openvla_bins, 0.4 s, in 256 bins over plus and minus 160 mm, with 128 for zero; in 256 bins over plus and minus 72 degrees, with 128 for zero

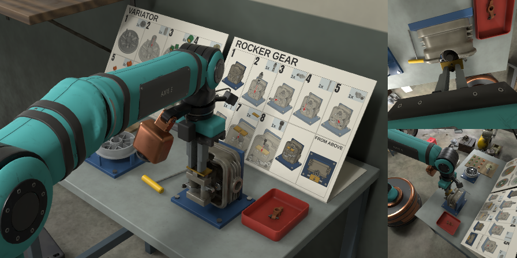R 7 74 1133, -1 87 50, 75 33 -57, 15. Camera 756, 0 -87 -49

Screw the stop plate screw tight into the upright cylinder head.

128 128 128 128 128 128 36
